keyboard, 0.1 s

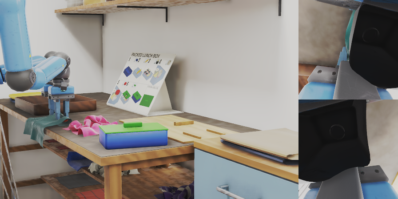R -355 319 1936, 0 100 0, 88 0 47, 25. L -405 319 2041, 0 100 1, -88 1 -47, 13. Base. Camera 344, 0 13 99, 100 1 0

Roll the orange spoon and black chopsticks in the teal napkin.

R> d3 r2 w2 x4 L> d2 r2 w1 x4
